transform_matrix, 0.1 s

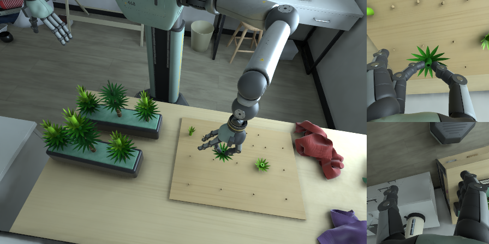R 371 -318 252, 0 0 -100, 0 100 0, 126, tips 0 -75 145, 23 74 147, 0 74 147, -23 74 147. L 563 504 110, 15 0 -99, 2 100 0, 10, tips 0 15 145, 23 -84 142, 0 -13 146, -23 -87 141. Base. Camera 941 412 805, -54 -11 -84, -31 95 8
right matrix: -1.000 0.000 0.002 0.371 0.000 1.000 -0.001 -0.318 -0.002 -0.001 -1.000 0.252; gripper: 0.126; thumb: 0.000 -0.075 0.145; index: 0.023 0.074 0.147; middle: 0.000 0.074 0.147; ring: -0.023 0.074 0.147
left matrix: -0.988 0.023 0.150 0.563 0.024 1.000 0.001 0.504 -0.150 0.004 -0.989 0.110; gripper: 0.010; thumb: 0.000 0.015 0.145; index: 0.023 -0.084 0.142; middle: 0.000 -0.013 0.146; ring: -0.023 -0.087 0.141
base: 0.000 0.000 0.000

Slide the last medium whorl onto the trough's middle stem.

right matrix: -1.000 0.000 0.003 0.371 0.000 1.000 0.001 -0.318 -0.003 0.001 -1.000 0.252
left matrix: -0.989 0.014 0.150 0.576 0.015 1.000 0.001 0.452 -0.150 0.003 -0.989 0.148; gripper: 0.000; thumb: 0.000 0.007 0.142; index: 0.023 -0.079 0.144; middle: 0.000 0.000 0.142; ring: -0.023 -0.088 0.141
